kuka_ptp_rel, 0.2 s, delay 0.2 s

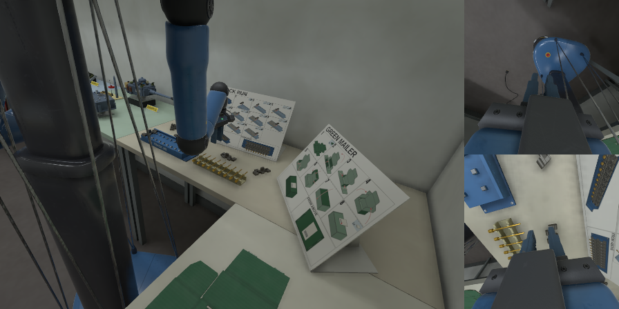R joints 8 0 113 0 -113 -64, 421 -262 87, 0 0 -100, 83 -55 0, 28. L joints 2 -42 143 0 -101 -2, 185 220 89, 0 0 -100, 0 -100 0, 17. Torso joints 719. Base. Camera -523 -369 547, 87 3 -49, 8 -99 9

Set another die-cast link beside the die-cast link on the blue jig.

R: PTP_REL {A1 2.64, A2 -0.36, A3 -1.85, A4 -0.01, A5 2.24, A6 -2.63}
L: PTP_REL {A1 0.16, A2 -0.01, A3 -0.01, A4 0.02, A5 0.03, A6 -0.15}
